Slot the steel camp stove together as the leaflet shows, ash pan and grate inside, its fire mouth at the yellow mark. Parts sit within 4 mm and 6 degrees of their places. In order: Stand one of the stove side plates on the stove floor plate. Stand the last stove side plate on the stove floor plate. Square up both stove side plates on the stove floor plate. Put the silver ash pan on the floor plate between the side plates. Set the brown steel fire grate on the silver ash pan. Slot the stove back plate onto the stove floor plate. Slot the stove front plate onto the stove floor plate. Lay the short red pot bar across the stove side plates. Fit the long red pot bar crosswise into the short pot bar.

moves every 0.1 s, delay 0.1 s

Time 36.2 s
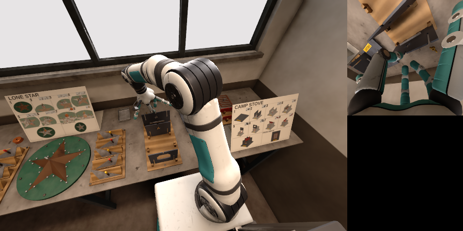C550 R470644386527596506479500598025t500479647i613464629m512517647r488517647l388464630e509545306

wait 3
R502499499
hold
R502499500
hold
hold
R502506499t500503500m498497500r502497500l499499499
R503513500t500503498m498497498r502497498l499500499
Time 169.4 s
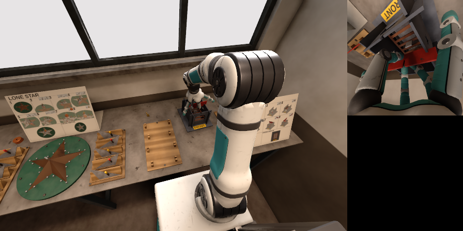C550 R538652401525594521468487594021t500481647i605466636m510514646r489515647l395466636e533538302

R500494499
R499486498i503499497l498499498
R499478497500502501500t500498500m501502500r499502500l495498496
R500472497500507501500
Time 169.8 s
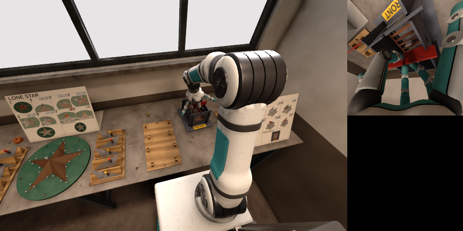C550 R538648401525595521468487594021t500481646i612463630m511515646r489515647l392465634e533537299

R506471501501511502500l496499496
R515477507502515503500l498499498
R522484510503517504500
R524491511504517505500l499500499
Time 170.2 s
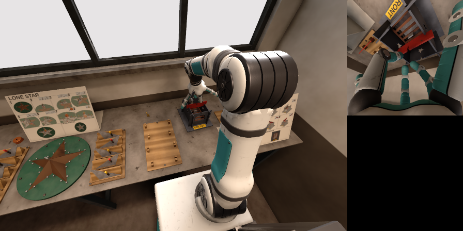C550 R542637403525595519487484598025t500479646i613463629m512517646r488517647l388463630e534537298

R524496510505516505500
R522500508506516506500
R520501506506516506500
R519502505506516506500
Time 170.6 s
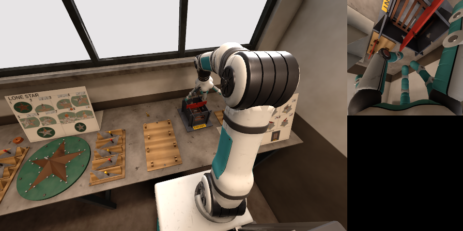C550 R551636407522595520510477597025t500479646i613463629m512517646r488517647l388463629e536537300

R517503504506516506500
R516503503505516506500
R516503502505516506500
R515503502505515506500
